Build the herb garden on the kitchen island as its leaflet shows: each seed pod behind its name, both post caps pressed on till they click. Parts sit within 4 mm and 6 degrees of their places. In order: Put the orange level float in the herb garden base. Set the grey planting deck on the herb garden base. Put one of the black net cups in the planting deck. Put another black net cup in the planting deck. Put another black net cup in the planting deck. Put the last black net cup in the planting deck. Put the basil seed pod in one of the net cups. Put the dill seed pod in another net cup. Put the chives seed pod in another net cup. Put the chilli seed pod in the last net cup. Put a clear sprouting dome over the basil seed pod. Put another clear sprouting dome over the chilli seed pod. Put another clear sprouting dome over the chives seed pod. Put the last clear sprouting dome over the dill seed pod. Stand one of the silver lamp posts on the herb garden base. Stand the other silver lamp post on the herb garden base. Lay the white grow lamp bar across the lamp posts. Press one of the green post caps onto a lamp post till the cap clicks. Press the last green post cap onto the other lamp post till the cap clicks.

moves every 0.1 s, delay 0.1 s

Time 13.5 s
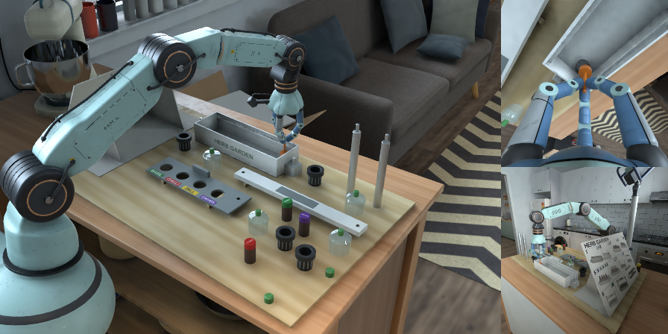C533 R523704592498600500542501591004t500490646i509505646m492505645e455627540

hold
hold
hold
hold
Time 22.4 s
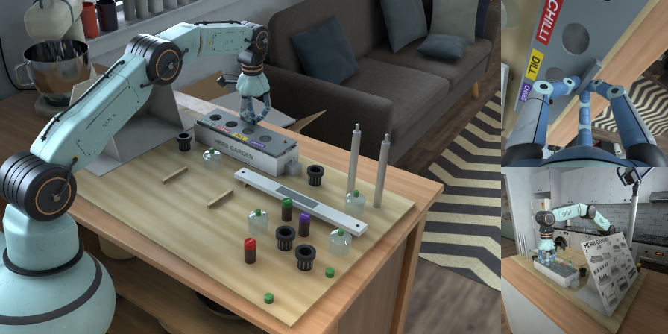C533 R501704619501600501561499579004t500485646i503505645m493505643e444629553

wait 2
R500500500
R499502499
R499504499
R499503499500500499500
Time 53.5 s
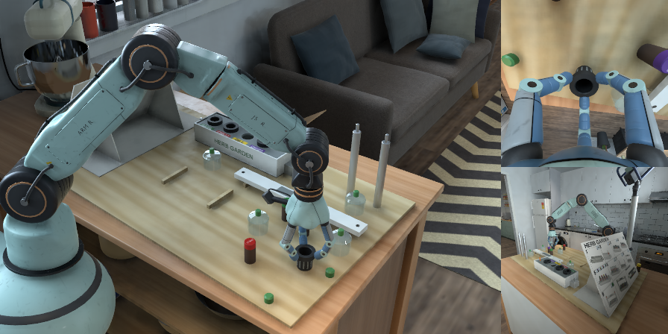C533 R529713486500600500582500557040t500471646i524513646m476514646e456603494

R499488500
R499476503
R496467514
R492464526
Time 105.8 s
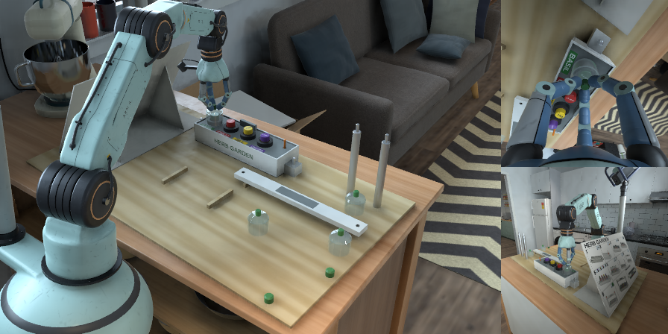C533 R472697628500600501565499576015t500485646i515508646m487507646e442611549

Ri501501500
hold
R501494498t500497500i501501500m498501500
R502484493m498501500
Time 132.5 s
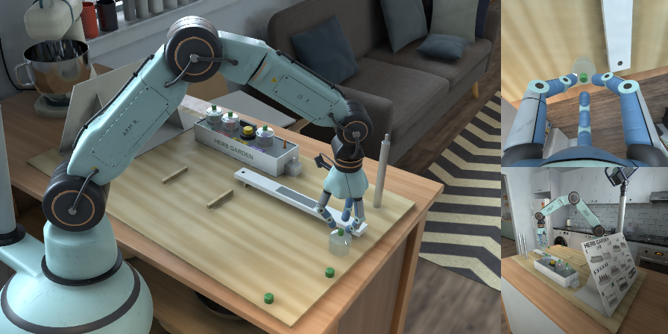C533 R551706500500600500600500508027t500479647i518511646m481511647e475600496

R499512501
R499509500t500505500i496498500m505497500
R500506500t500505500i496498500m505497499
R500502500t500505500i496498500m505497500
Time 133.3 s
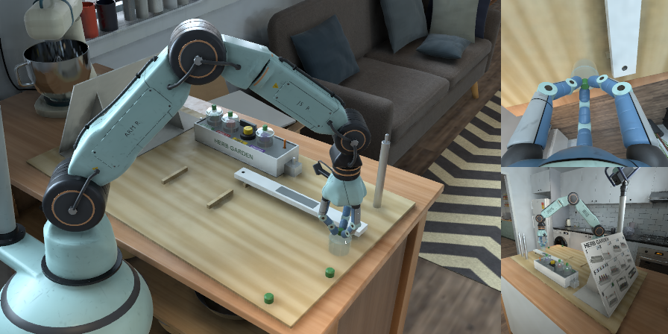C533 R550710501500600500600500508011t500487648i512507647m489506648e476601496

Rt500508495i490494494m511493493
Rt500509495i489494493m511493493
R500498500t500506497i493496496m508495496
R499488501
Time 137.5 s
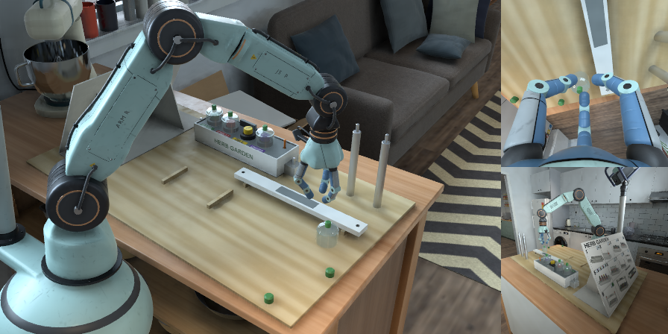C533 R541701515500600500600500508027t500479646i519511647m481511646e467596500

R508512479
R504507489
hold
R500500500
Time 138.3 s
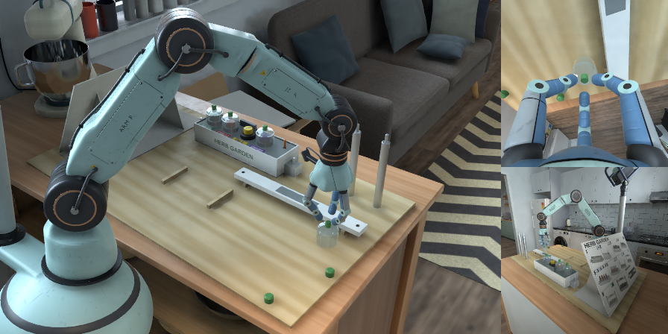C533 R544707508500600500600500508027t500479646i518511647m481511646e470597498

R500512500
R501509500t500504500m504498500
R500505500t500504500i495497500m504498500
Rt500504500i495497500m504498500
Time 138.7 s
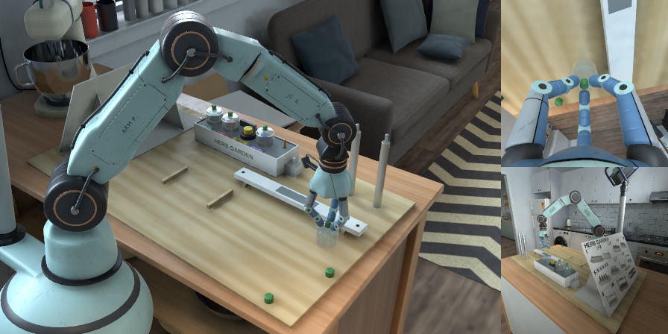C533 R544710508500600500600500509017t500484646i514508647m485509647e472599499

Rt500504500i495497500m504498500
Rt500504500i495497499m504497500
Rt500499500i499499499m502499500
Rt500503499i494497497m504497498
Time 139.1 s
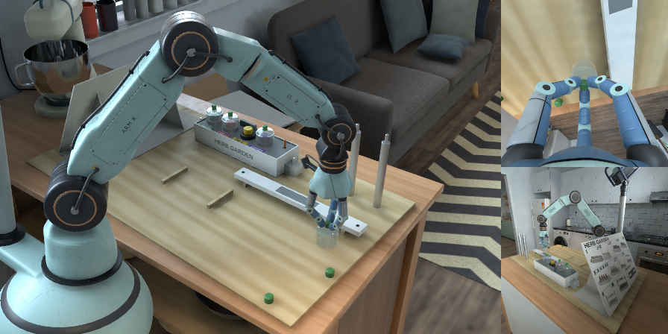C533 R544710508500600500600500509011t500486647i511506648m488507647e472599499

Rt500506497i490494495m508495495
Ri491495495m508496495
R500498501t500506497
R499488502
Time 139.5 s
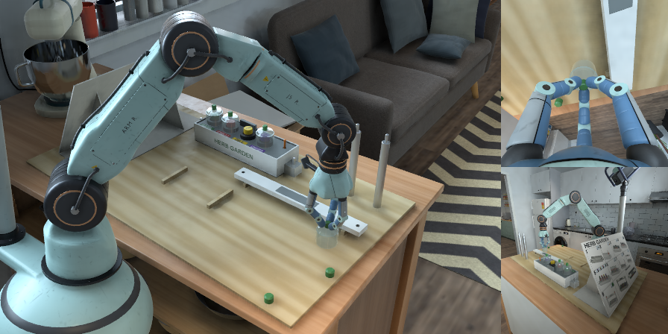C533 R544710508500600500600500508009t500486646i510505647m488506646e472599499

R497476506
R491469518
R485469531
R481475541
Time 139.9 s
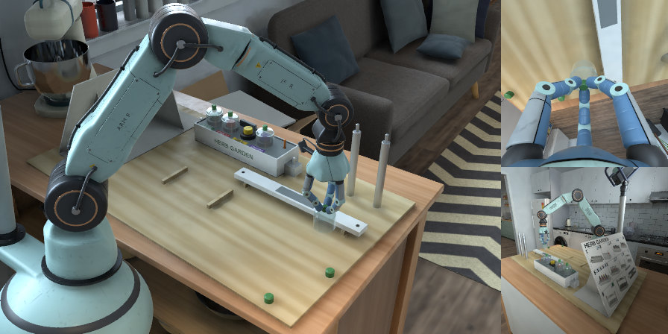C533 R541698515501600500600499508009t500487646i510506647m489506646e465594501

R478483546
R477488547
R478488548
R478489547t500507497i491494495m508496496
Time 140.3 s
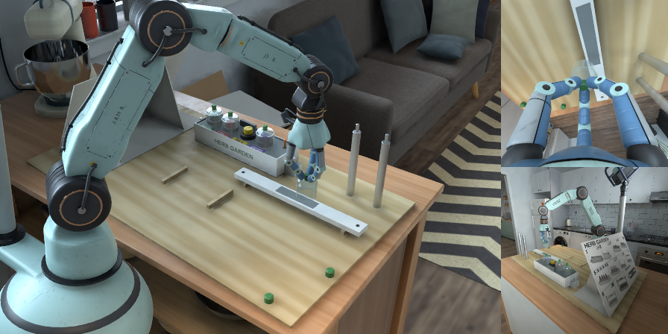C533 R530691538501600499600499509009t500487646i510506647m489506646e457591506

R478489547t500506497i493495495m507496496
R477489547i491494495m508496496
R477489548501500500500i493495496m507496497
R478489547i491495495m508496496
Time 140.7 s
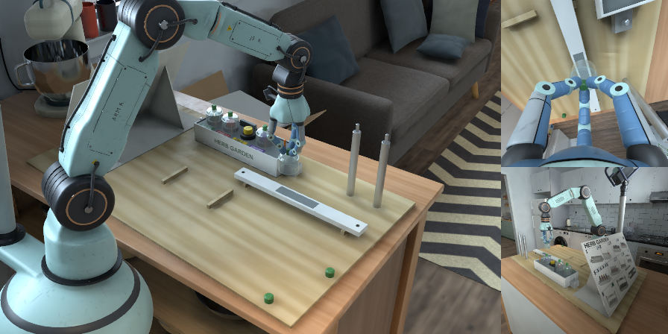C533 R521687557501600499600499509009t500487646i510505647m489506646e453591512

R478489547i492495495m507496496
R477489548i492495496
R477489548
R477488547i493495496
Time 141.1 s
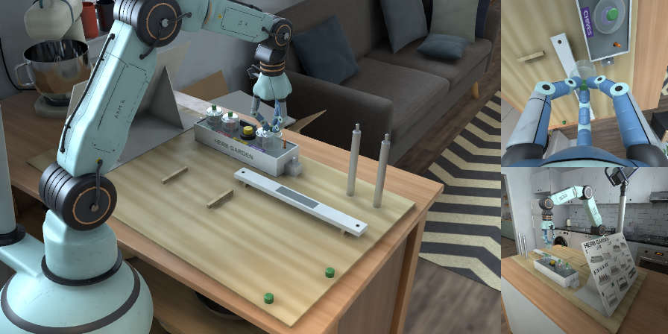C533 R511682577501600499600499508009t500487646i510506647m489506646e450593520

R478489547i492495495
R478491548i492495496
R478497547501500500500t500507497i491495495m508496496
R480512542i490494494m509495495
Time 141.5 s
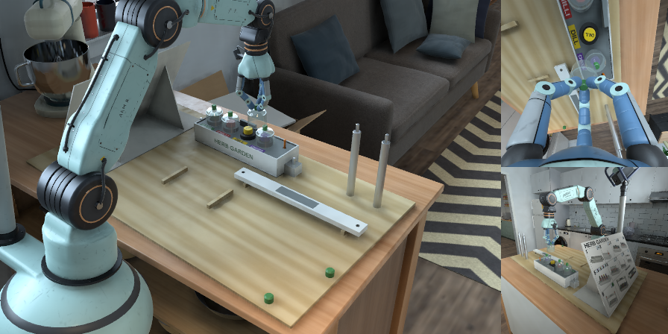C533 R501678598501600499600499508009t500487646i510506647m489506646e449598530

R484526534t500508496i489493494m510494495
R491532520
R497529507
R500516501
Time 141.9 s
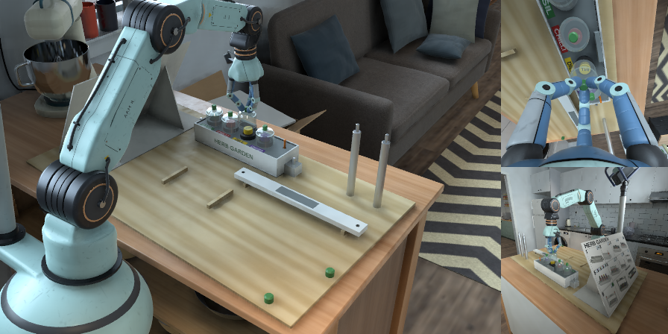C533 R497690608501600499600499509009t500487646i510505647m489506646e450604537

R500504500t500507497i491494495m508496496
R500500499501500500500t500506497i493495496m507496496
hold
hold
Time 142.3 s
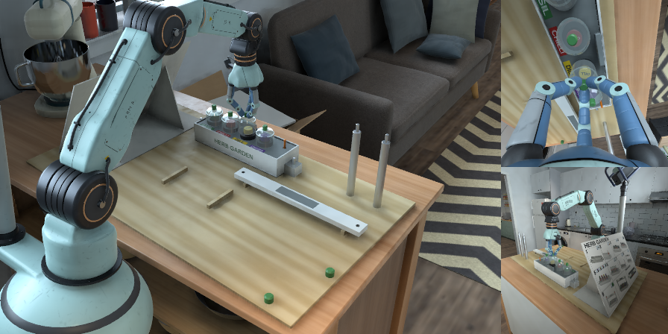C533 R497691608501600500600499508009t500487646i510505647m489506646e450604537

R500500500
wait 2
R501504501
R502507501501500501500
R502508501
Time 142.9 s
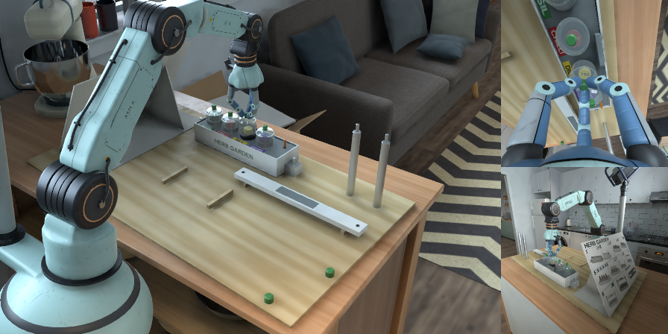C533 R497693608501600501600499508009t500487646i510505647m489506646e451605537

R500508500
R499508500
R500507500
hold
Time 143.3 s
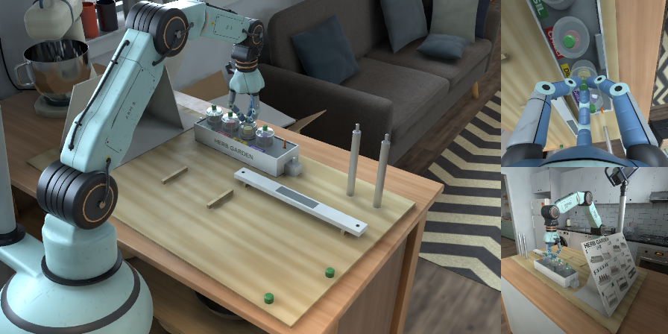C533 R497696608500600501600499508009t500487646i510505647m489506646e451606538

hold
hold
Rt500503498i496498498m503498498
Rt500501500i499500500m501500500
Rt500498500i502501500m498501500
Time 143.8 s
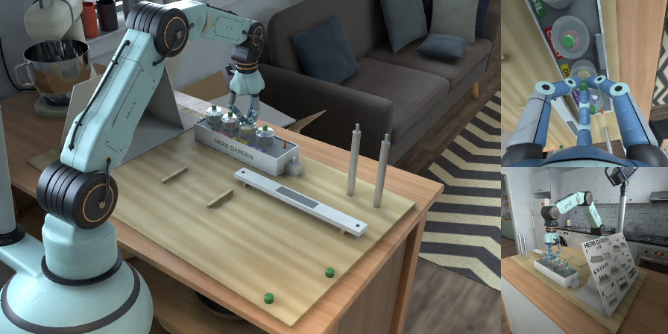C533 R497697608500600501600499508010t500486646i510506647m488507646e451606538

Rt500496500i504502500m497502500
Rt500494500i507504500m495503500
Ri506504499
Rt500498500m498502500
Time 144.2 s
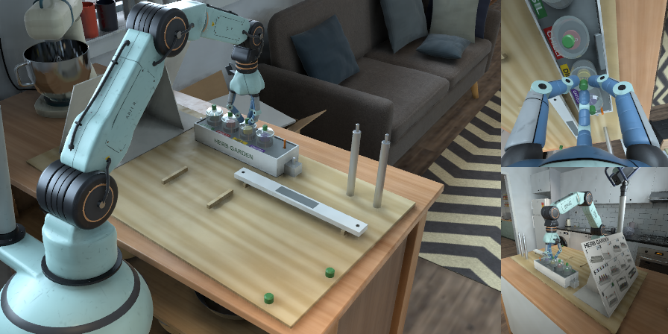C533 R497697608500600501600499508022t500481646i516509647m484509646e451606538

Ri501501500
R502495498t500495500i505503500m495503500
R506484495t500494500
R516476488500500499500
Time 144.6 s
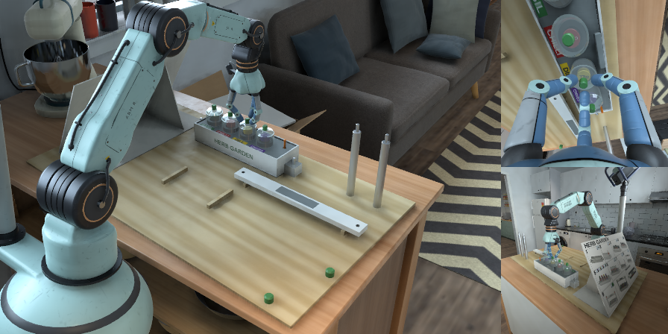C533 R499692606501600501600499509032t500476646i520512646m480512646e451605537

R528474480
R537474473501500498500
R540475471
R540476470501500498500
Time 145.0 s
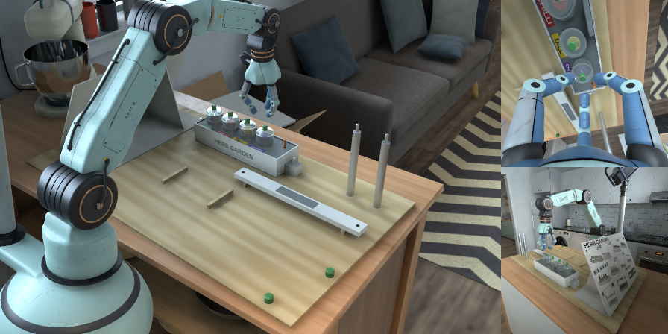C533 R513682597503600503600497509035t500474646i522513646m478513647e455602530

R539477471
R540477471500500498500
R540477471501500498500
R540479470501500498500
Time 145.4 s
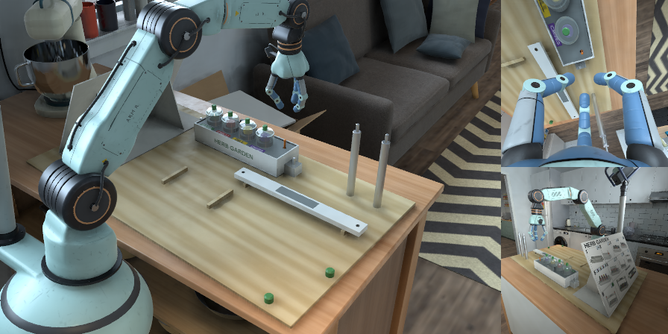C533 R532671582505600505599495509035t500474646i522513646m478513647e461602525

R540482469500500498500
R541486468500500498500
R542490468
R541494467
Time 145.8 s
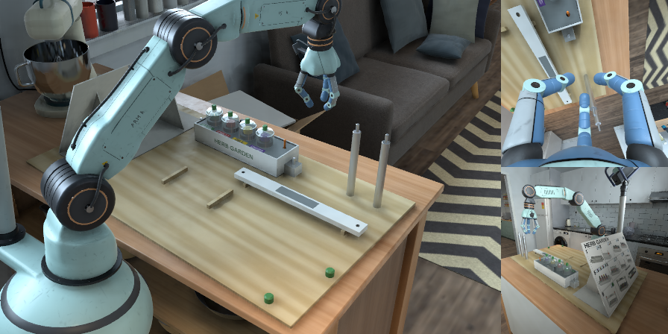C533 R551665568507600505599493509035t500474646i522513646m478513647e470607521

R541498466
R536502469
R527506477
R515505487
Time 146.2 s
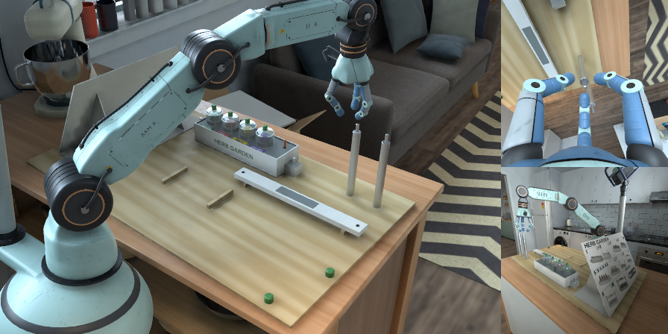C533 R563666557506600505599493509035t500474646i522513646m478513647e481616517

R506502495
R501501499
hold
hold
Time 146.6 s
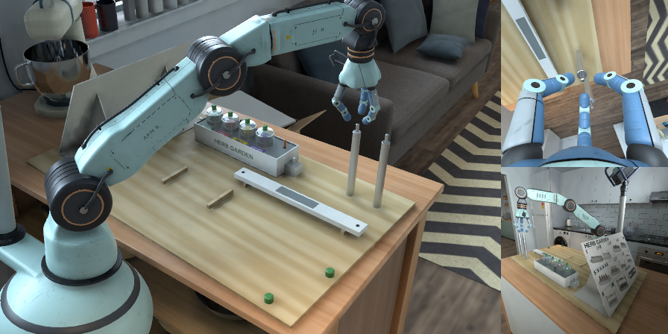C533 R565667556507600505599493509035t500474646i522513646m478513647e482617516

hold
R499509500
R499519499
R500526499
R500530500
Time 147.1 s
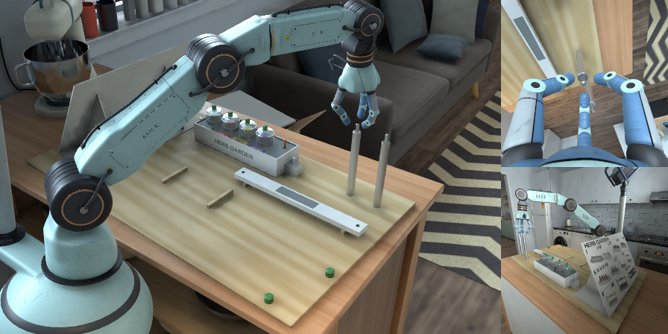C533 R565672555507600505599493509035t500474646i522513646m478513647e481615516

R500531500
R500529500t500504500i496498500m504497500
R500522500
R500516500t500504500i496498500m504498500
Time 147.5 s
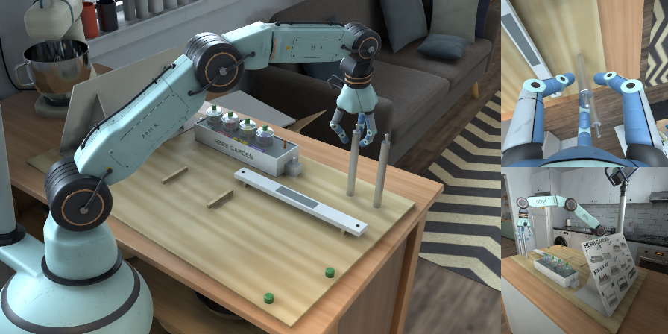C533 R565685555507600505599493509032t500476646i520512646m480512647e481615517

R500508500t500504500i496498500m505498500
Rt500504500i496498500m505498500
Rt500504500i496497500m504497500
Rt500504500i496497500m505497500
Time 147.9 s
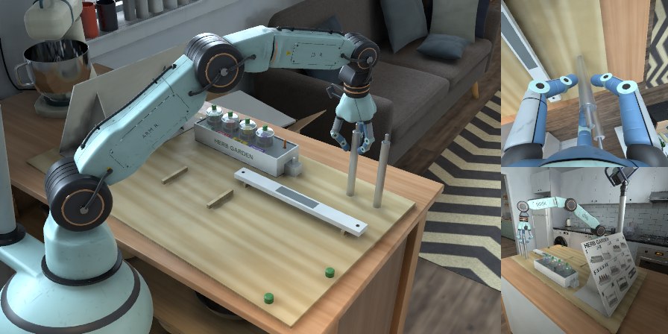C533 R565688555507600505599493509021t500481646i516509647m485509647e481616517

Rt500504500i496497500m505497500
Rt500502499i497498498m503498498
Rt500506497i491495495m509495495
Rt500511494i485492491m515491490
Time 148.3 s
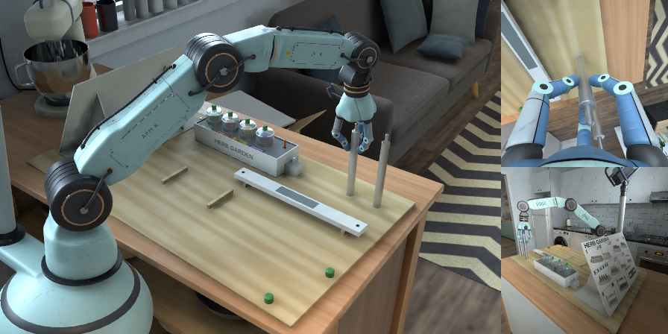C533 R565688555507600505599493509017t500483647i514508647m487508647e481616517

R501498500t500513494i484491491m516491490
R500490500t500512494
R499480500
R492469503
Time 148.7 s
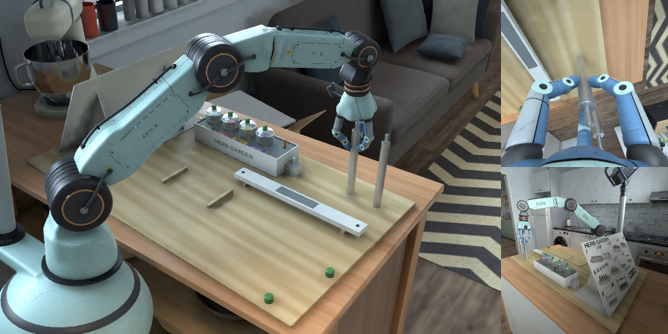C533 R565685555507600505599493509015t500484646i513508646m488507646e481615516

R483464508
R469470515
R459482521
R453490524
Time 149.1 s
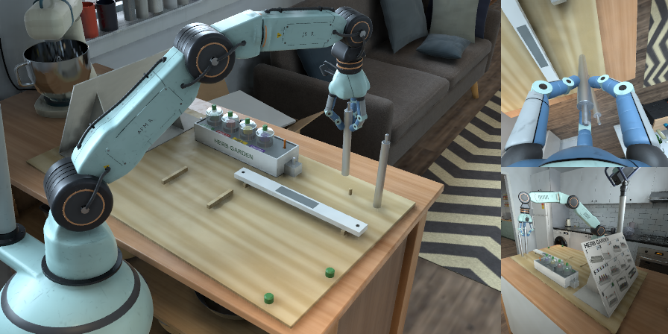C533 R552671562507600505599492509014t500483646i512508646m489508646e471605517

R452494524i487490491m513490491
R452496523
R451496524
R451496524
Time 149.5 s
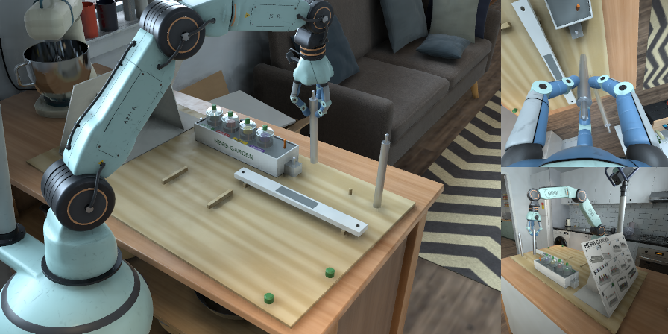C533 R534670571508600505599492509014t500483646i512508646m489507646e457595517

R452496524
R451496524i487490492m512490492
R452496523501499502500
R452496524
